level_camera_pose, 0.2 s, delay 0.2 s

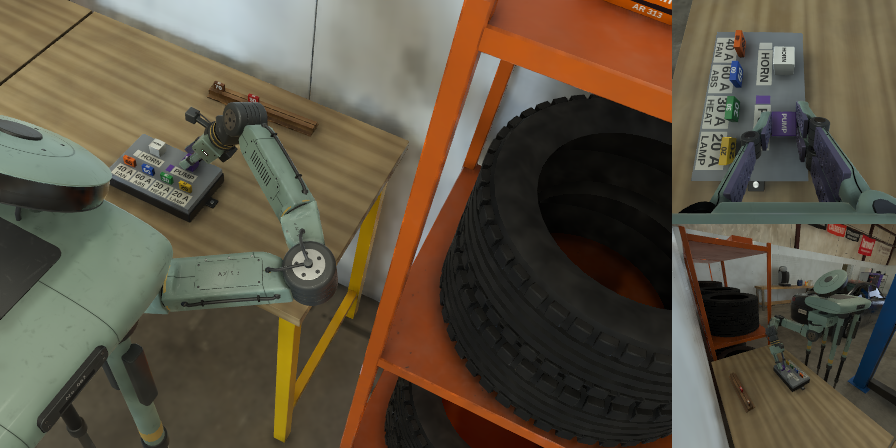R -228 1158 1042, -53 80 27, 44 0 90, 27. Base. Camera 1234, 7 80 60, 100 -9 0
R443789510447580527544500590027 B500500500

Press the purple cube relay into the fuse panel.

R443789510447581526544501590042
